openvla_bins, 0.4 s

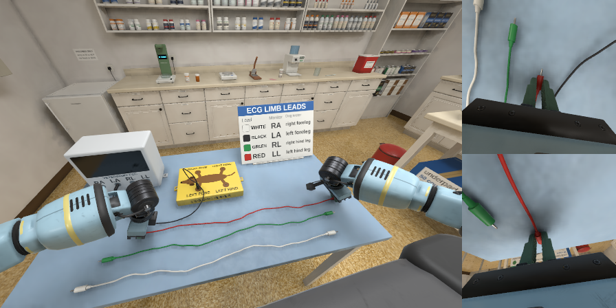R 446 184 657, 46 63 63, -19 -62 76, 12. L -320 277 543, -35 77 54, -18 -62 76, 11. Base. Camera 572, 0 -78 -63

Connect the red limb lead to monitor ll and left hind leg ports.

116 112 114 129 126 136 0 130 113 120 128 139 136 0 128 128 128
